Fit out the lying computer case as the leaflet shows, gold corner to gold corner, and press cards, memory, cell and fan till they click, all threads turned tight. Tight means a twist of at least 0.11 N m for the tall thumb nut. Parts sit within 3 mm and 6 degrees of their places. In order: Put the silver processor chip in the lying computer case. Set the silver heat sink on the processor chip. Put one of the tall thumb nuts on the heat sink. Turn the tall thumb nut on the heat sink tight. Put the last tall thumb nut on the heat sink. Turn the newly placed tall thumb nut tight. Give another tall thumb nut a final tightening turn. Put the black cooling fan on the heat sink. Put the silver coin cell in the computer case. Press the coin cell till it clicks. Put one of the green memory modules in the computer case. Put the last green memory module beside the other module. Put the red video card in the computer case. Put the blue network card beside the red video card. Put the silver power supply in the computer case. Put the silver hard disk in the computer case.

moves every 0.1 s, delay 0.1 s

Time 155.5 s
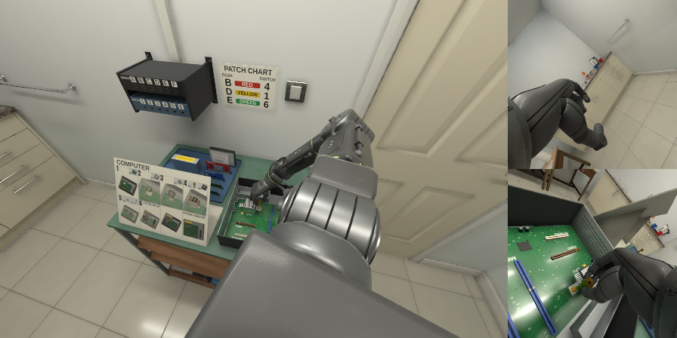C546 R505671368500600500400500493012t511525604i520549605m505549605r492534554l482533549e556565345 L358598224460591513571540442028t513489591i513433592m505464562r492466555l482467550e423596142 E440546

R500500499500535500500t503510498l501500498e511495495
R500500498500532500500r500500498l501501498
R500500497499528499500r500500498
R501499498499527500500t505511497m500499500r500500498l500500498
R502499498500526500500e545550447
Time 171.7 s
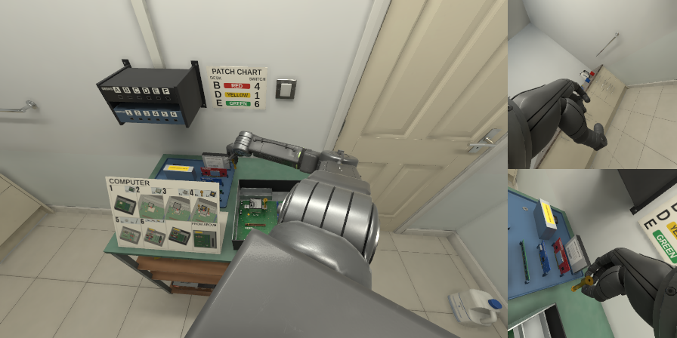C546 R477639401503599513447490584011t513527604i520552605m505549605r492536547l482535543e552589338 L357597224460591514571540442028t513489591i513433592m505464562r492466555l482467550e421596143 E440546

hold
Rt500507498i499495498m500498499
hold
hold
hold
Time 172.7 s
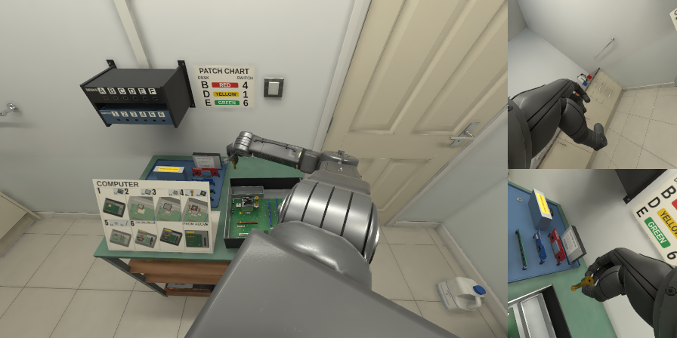C546 R478640401503599513447490584011t513527604i520552605m505549605r492536547l482535543e553589337 L358598224460591513571540442028t513489591i513433592m505464562r492466555l482467550e423596142 E440546

R504495498493495500500
R507494496489491499500
R508496494486488499500 L502499498
R508500491485485500500t500509498
R506504488486483501500t500510497i499494498m500497498
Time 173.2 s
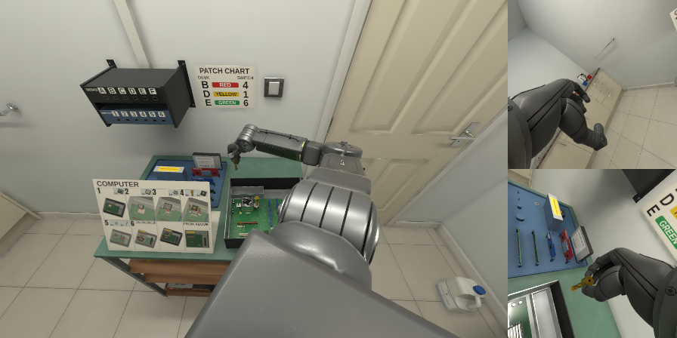C546 R480639398503600498436504577011t513527604i520552605m505549605r492536547l482535543e555582340 L358598224460591514571540442028t513489591i513433592m505464562r492466555l482467550e423596142 E440546

R505509483489481502500t500511496m500496498
R505513479492480502500
R505519475495479503500t501510497
R504524472497478504500t501508498m500497499
R503530469500478504500t501506498i499495498m500498499
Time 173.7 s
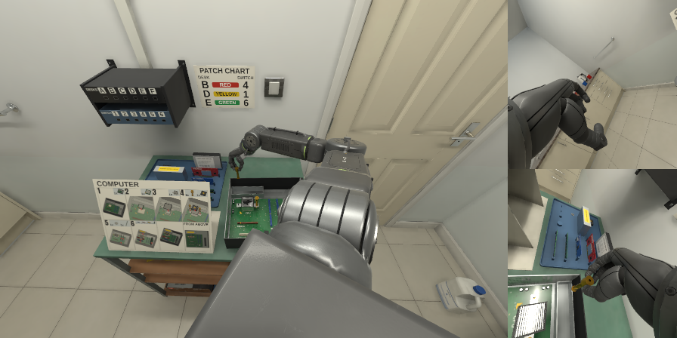C546 R482646389502599487416509553010t512528604i520552605m505549605r492536547l482535543e557582339 L358598224460591514571540442028t513489591i513433592m505464562r492466555l482467550e423596142 E440546

R501534467503479504500t501507498i499495499
R500537466506480503500
R500538466508481503500
R499534470509484502500
R499528477508488502500
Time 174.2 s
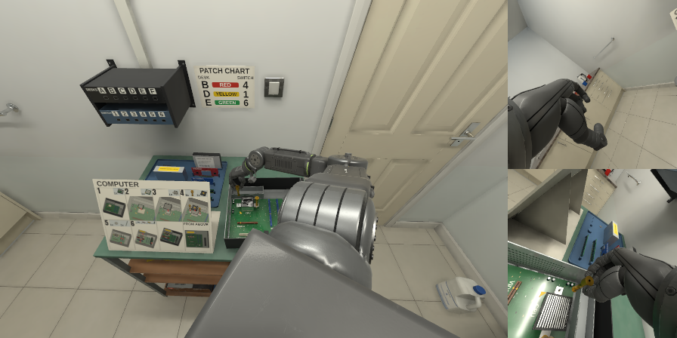C546 R481662376500600496404502526011t512527604i520552605m505549605r492536547l482535543e559591332 L358598224460591513571540442028t513489591i513433592m505464562r492466555l482467550e423596142 E440546

R500518486505493501500
R500508493
hold
hold
hold
R501499500
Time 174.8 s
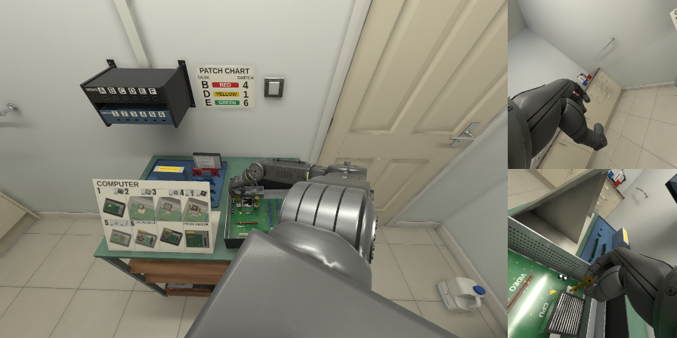C546 R481666373500600500402500520011t512527604i520552605m505549605r492536547l482535543e559594330 L358598224460591514571540442028t513489591i513433592m505464562r492466555l482467550e423596142 E440546

R502501500499500501500
R502502499499500502500t502508498
R502503499
R501503499
R501503499
R500504499
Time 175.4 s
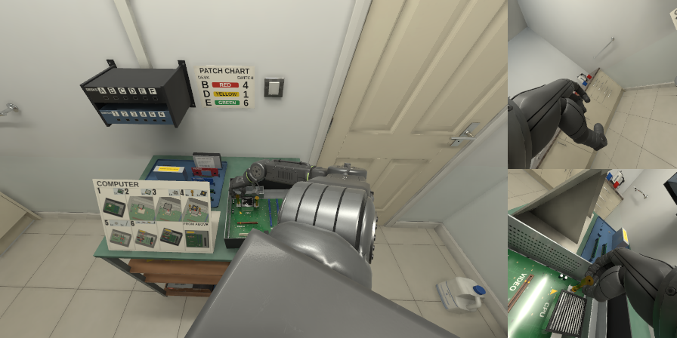C546 R481668373498600499402498520011t513527604i520552605m505549605r492536547l482535543e559595329 L358598224460591514571540442028t513489591i513433592m505464562r492466555l482467550e423596142 E440546

R501504499
R501505499
R501499499t502509498i499494498
hold
hold
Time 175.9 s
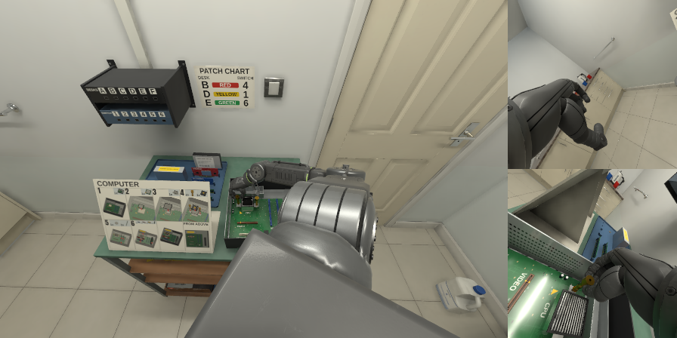C546 R481668373498600499402498520011t513527604i520552605m505549605r492536547l482535543e559595329 L358598224460591514571540442028t513489591i513433592m505464562r492466555l482467550e423596143 E440546

hold
hold
hold
hold
Rt501509497i498493497
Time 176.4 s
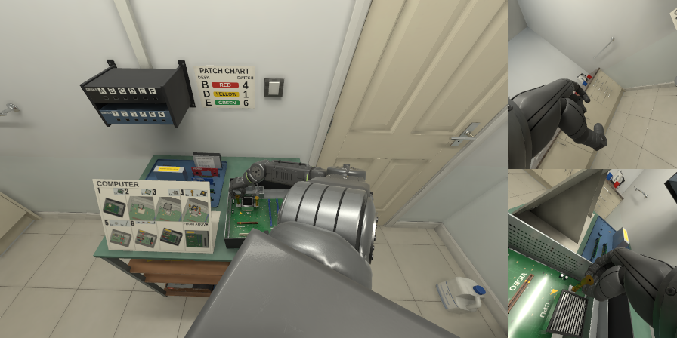C546 R481668373498600499402498520011t513528604i520552605m505549605r492536547l482535543e559595329 L358598224460591514571540442028t513489591i513433592m505464562r492466555l482467550e423596142 E440546

R500501499
Rt501510497
R501501499
R501501500m500497499
hold
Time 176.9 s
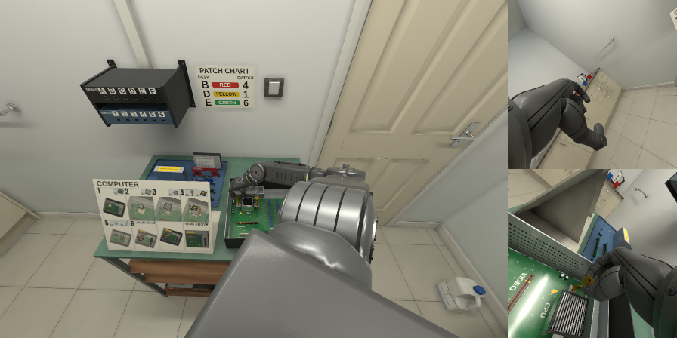C546 R481669373498600499402498520010t512528604i520552605m505549605r492536547l482535543e559596329 L358598224460591514571540442028t513489591i513433592m505464562r492466555l482467550e423596142 E440546

R500501499t502511497i499492498
R500501499
R501502499
R501502499
R501502499
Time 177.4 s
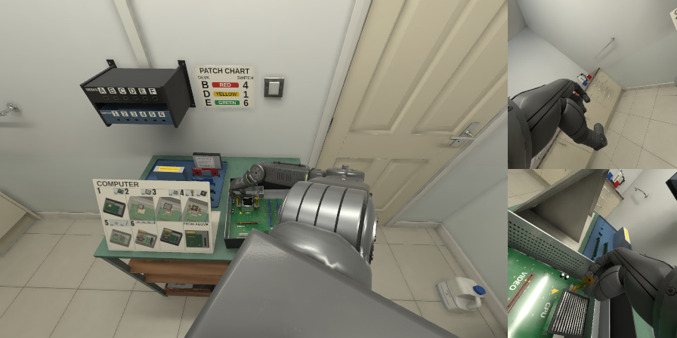C546 R481670373498600499402498521010t513528604i520552605m505549605r492536547l482535543e558596328 L358598224460591513571540442028t513489591i513433592m505464562r492466555l482467550e423596142 E440546

hold
R500502499
R501502499
R501502499
R501502499
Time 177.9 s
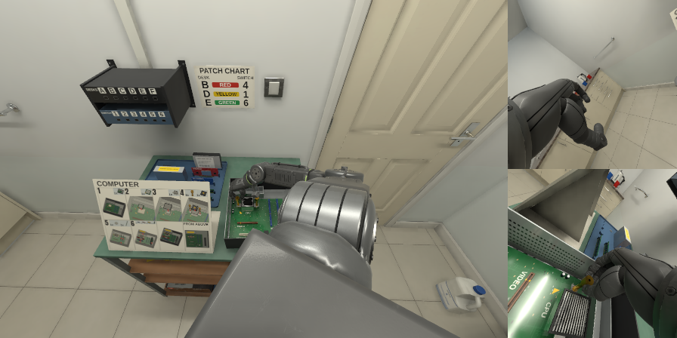C546 R481671373498600499402498521010t512528604i520552605m505549605r492536547l482535543e558597328 L358598224460591513571540442028t513489591i513433592m505464562r492466555l482467550e423596142 E440546

hold
R501502498
hold
R501501499
R501500499
R501499498
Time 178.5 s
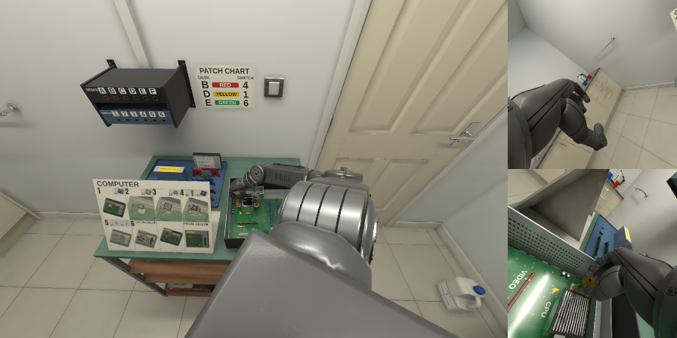C546 R481671373498600499402498521010t512528604i520552605m505549605r492536547l482535543e557597328 L358598224460591514571540442028t513489591i513433592m505464562r492466555l482467550e423596142 E440546

hold
R501499498
R500499499
hold
R500500499
R500501499
R500502499
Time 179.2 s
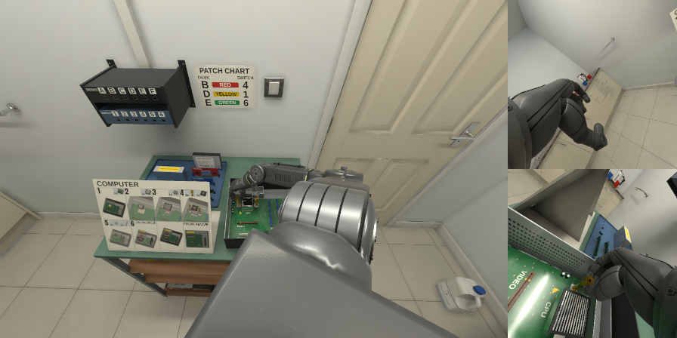C546 R481671373498600499402498521010t512528604i520552605m505549605r492536547l482535543e557597328 L358598224460591514571540442028t513489591i513433592m505464562r492466555l482467550e423596142 E440546

hold
Rm500498500
R500500499
R500499500
hold
R500499500
R502498500
hold
R502498499
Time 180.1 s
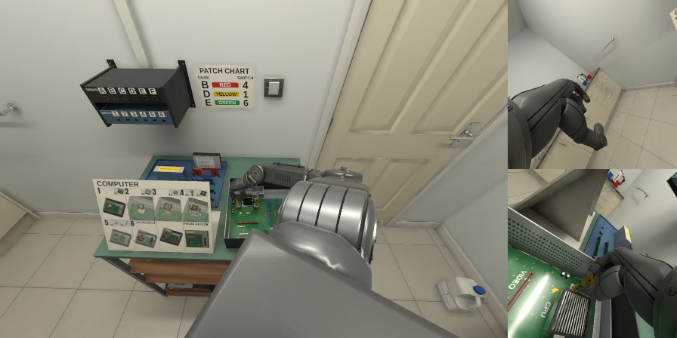C546 R481671373498600499402498520010t513528604i520552605m505549606r492536547l482535543e557597329 L358598224460591514571540442028t513489591i513433592m505464562r492466555l482467550e423596142 E440546

R501498498
hold
R501500499
R501501499
R501502499
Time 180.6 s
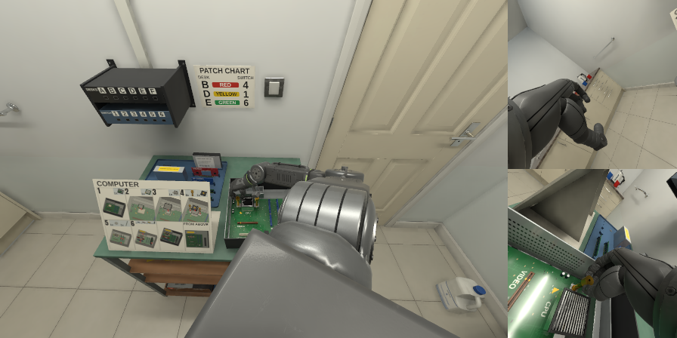C546 R481671373498600499402498521010t513528604i520552605m505549606r492536547l482535543e558597328 L358598224460591513571540442028t513489591i513433592m505464562r492466555l482467550e423596142 E440546

R501502499
R501503499
R502502498
R502501498
R502499498
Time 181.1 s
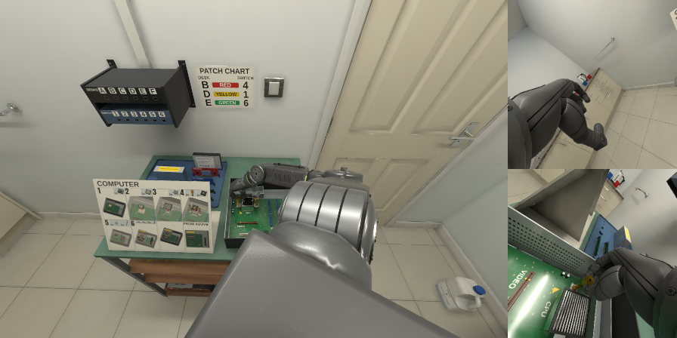C546 R482671373498600499402498521010t513528604i520552605m505549606r492536547l482535543e558597328 L358598224460591514571540442028t513489591i513433592m505464562r492466555l482467550e423596142 E440546

R501500498
R500501499
hold
R501502499
hold
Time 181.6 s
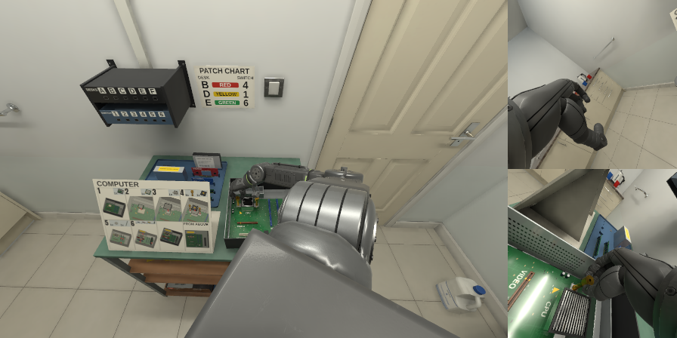C546 R481671373498600499402498521010t512528604i520552605m505549606r492536547l482535543e557597328 L358598224460591514571540442028t513489591i513433592m505464562r492466555l482467550e423596142 E440546

R500502498
R499500497
R501500498
R502501499
hold
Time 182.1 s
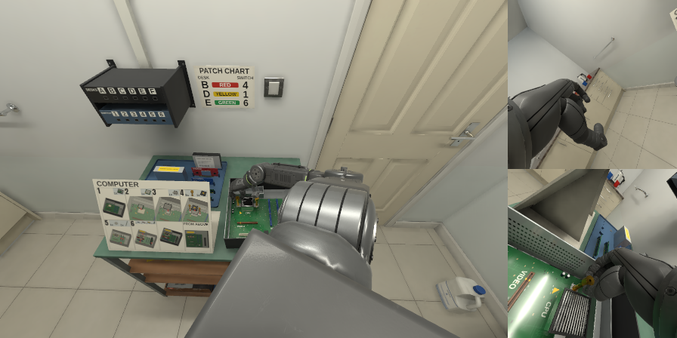C546 R481671373498600499402498521010t512528604i520552605m505549606r492536547l482535543e557597328 L358598224460591513571540442028t513489591i513433592m505464562r492466555l482467550e423596142 E440546

hold
R501502498
hold
R500500498
hold
R500501499
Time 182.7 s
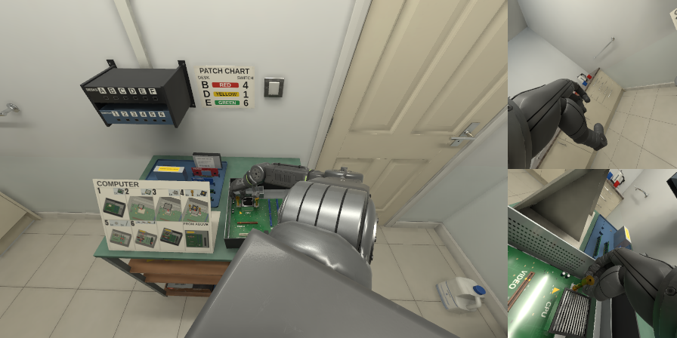C546 R481671373498600499402498521010t512528604i520552605m505549606r492536547l482535543e557597328 L358598224460591514571540442028t513489591i513433592m505464562r492466555l482467550e423596142 E440546

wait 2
R501502498
R500502498
R499500499
hold
R500500500
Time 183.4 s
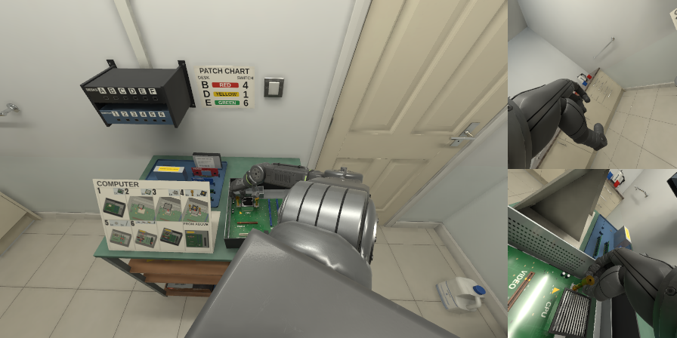C546 R481671373498600499402498521010t512528604i520552605m505549605r492536547l482535543e557597328 L358598224460591514571540442028t513489591i513433592m505464562r492466555l482467550e423596142 E440546

R500501500
hold
R500502499
R500501499
R499500500
R500499501
R500500501
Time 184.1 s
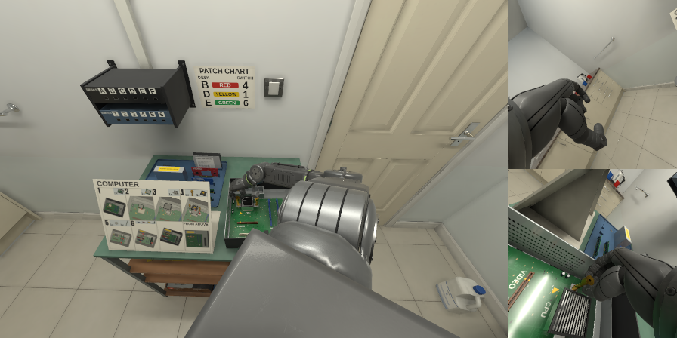C546 R481671373498600499402498520010t512527604i520551605m505548605r492536547l482535543e557597329 L357598224460591514571540442028t513489591i513433592m505464562r492466555l482467550e423596143 E440546

R500501500
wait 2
R500501501
R500500502
R500499501t500511496
R500498501
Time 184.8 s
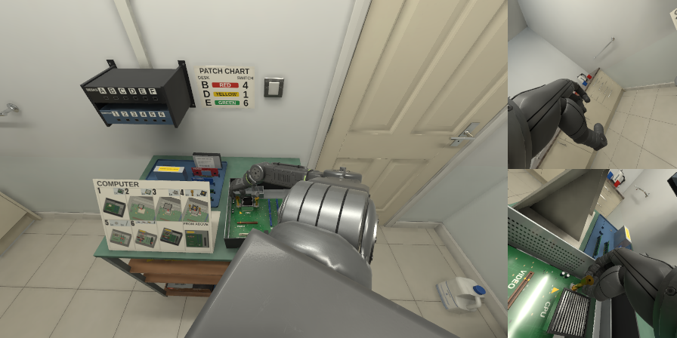C546 R481671374498600499402499520010t513527604i520552605m505548605r492536547l482535543e557597329 L358598224460591514571540442028t513489591i513433592m505464562r492466555l482467550e423596143 E440546

R501498501
R502499501
R501500500
R501501500
hold
R501502500
R501501501
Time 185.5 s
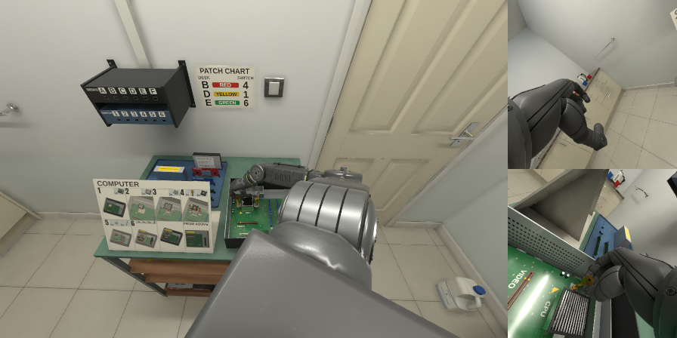C546 R481671374498600499402498521010t513528604i520552605m505548605r492536547l482535543e557597329 L358598224460591514571540442028t513489591i513433592m505464562r492466555l482467550e423596143 E440546

R501501502
R502500501
R502499500
R502500499
hold
R501501500
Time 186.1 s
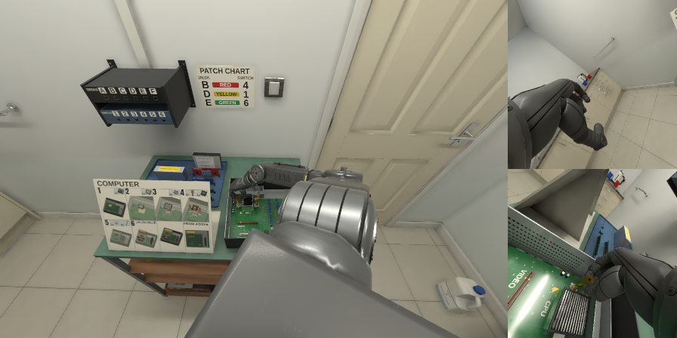C546 R482671373498600499402498521009t513529604i520553605m505548605r492536547l482535543e558597328 L358598224460591514571540442028t513489591i513433592m505464562r492466555l482467550e423596142 E440546

R501502500
hold
R503501499
R502500499t500509498i498491497
hold
R501501500
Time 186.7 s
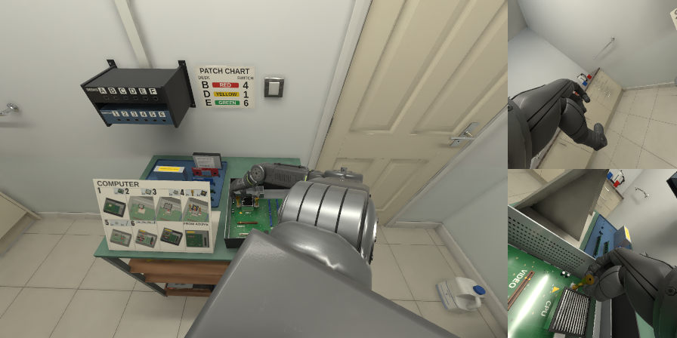C546 R482671373498600499402498521010t512529604i520553605m505549605r492536547l482535543e558597328 L358598224460591514571540442028t513489591i513433592m505464562r492466555l482467550e423596142 E440546

hold
R501502499
hold
R502501499
R503500498
R502501499
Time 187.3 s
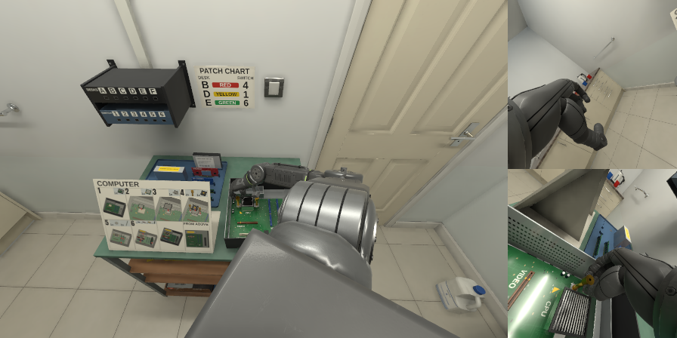C546 R482671373498600499402498521010t512529604i520553605m505549605r492536547l482535543e558597328 L358598224460591514571540442028t513489591i513433592m505464562r492466555l482467550e423596142 E440546

hold
R501502499
hold
hold
R502501498
R502500496
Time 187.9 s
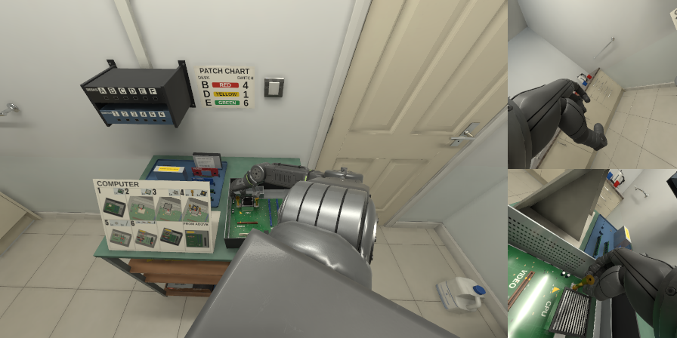C546 R482671373498600499402498521010t512529604i520553605m505549606r492536547l482535543e558597328 L358598224460591514571540442028t513489591i513433592m505464562r492466555l482467550e423596142 E440546

hold
R502499496t502508497m501496498
R501499498
R500500499
hold
